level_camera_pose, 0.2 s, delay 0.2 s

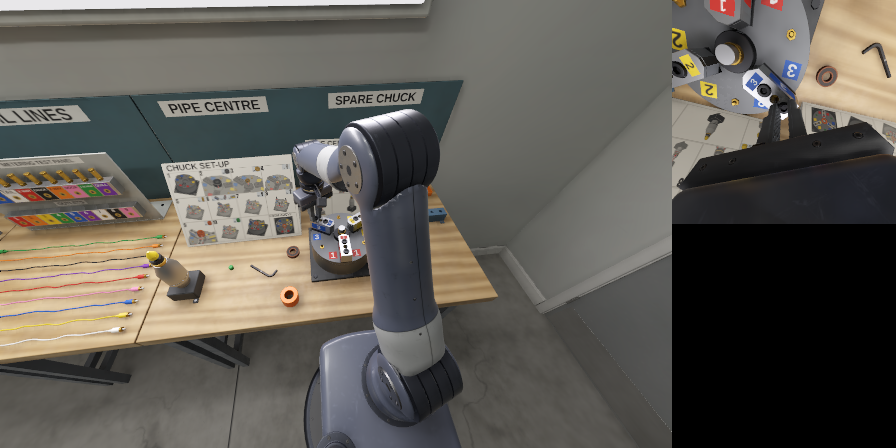R -67 548 493, 0 100 0, -79 0 -62, 14. Base. Head -5 50. Camera 699, 0 77 64, 100 0 0
R483637373500600500421500438014 B500500500 E500500

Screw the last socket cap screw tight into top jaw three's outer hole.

R483637373500600499422500437024
